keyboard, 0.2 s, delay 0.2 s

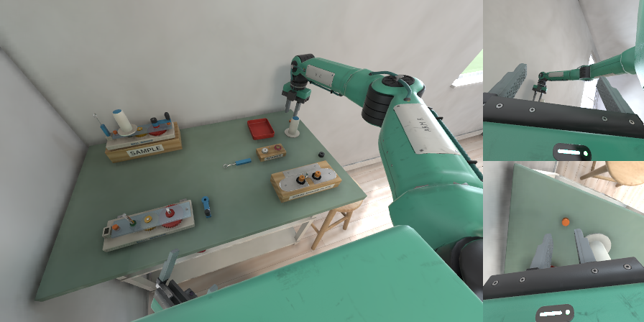R 234 486 745, -1 100 1, 74 1 -68, 34. L -107 448 82, 36 -70 61, 80 -11 -59, 110. Base. Head -17 48. Camera 545, 0 75 67, 100 0 0

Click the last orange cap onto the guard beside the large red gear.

R> d3 f10 w1
